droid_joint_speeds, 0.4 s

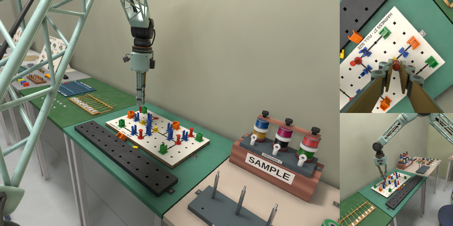R joints -34 43 85 1 53 86, 744 491 124, -2 0 -100, 79 61 -2, 17. Torso joints 57. Base. Camera 103 -249 530, 69 58 -43, 67 -74 7

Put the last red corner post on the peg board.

[0.14, 0.21, -0.46, 0.00, 0.26, -0.32, 0.95, 0.000, 0.000, 0.000, 0.000]
